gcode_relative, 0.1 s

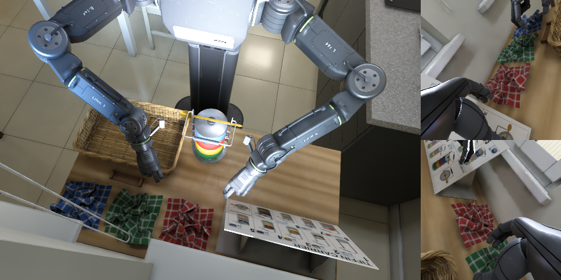R 513 -68 157, 0 0 -100, 82 57 0, 48, tips 12 10 104, 20 69 105, 6 70 105, -8 34 56, -18 33 50. L 512 204 169, 0 0 -100, -82 58 0, 73, tips 13 3 105, 20 -81 106, 5 -83 106, -8 -34 55, -18 -33 49. Base. Camera 784 140 1069, -42 -5 -91, -22 98 4

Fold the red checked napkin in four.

T1 G91 G1 X10.5 Y2.1 Z-3.2 A-0.2 B0.3 C-0.4 S40.5
T1 M100 (thumb) 0.0 -3.8 0.0
T1 M100 (ring) 0.0 0.0 1.0
T1 M100 (little) 0.0 0.0 2.0
T2 G91 G1 X8.6 Y-6.7 Z2.2 A1.1 B0.0 C2.1 S57.8
T2 M100 (thumb) 0.0 -4.0 0.1
T2 M100 (index) 0.0 4.6 0.4
T2 M100 (middle) 0.0 5.3 0.3
